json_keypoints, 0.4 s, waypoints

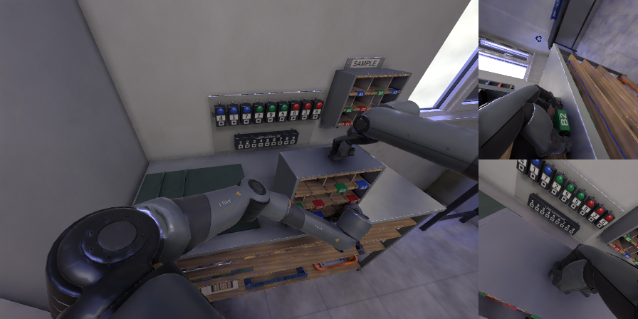R 687 34 280, -14 -7 -99, 76 63 -16, 0, tips 37 65 100, 25 45 63, 6 40 65, -13 37 59. L 690 -64 31, 36 40 -84, -84 54 -10, 32, tips 16 -13 123, 27 -80 125, 6 -44 75, -13 -40 71. Base. Head 37 38. Camera 112 51 644, 64 47 -61, 60 -80 0
{"right": {"points": [704.3, 43.1, 398.6, 679.7, 27.9, 281.7, 694.8, 40.5, 278.6], "thumb": [36.6, 64.9, 99.5], "index": [25.1, 45.3, 62.8], "middle": [5.6, 40.2, 64.8], "ring": [-13.0, 37.5, 59.3]}, "left": {"points": [646.6, -112.5, 131.5, 668.3, -50.2, 27.9, 711.8, -78.3, 33.2], "thumb": [16.2, -13.2, 123.2], "index": [26.5, -79.6, 124.7], "middle": [5.6, -44.0, 74.5], "ring": [-13.0, -40.2, 71.4]}, "base": [0.0, 0.0, 0.000], "head": [0.641, 0.663]}

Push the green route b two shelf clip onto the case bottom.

{"right": {"points": [707.5, 44.7, 371.3, 679.5, 24.4, 256.0, 694.5, 37.0, 251.9], "thumb": [36.5, 47.2, 115.3], "index": [25.0, 45.0, 62.2], "middle": [5.6, 39.9, 64.9], "ring": [-13.4, 37.5, 59.8]}, "left": {"points": [630.2, -138.1, 121.9, 658.9, -68.7, 24.7, 703.0, -95.9, 32.4], "thumb": [16.4, -13.3, 123.2], "index": [26.6, -79.4, 124.7], "middle": [5.6, -44.0, 74.7], "ring": [-13.1, -40.4, 67.1]}, "base": [0.1, 0.0, 0.000]}
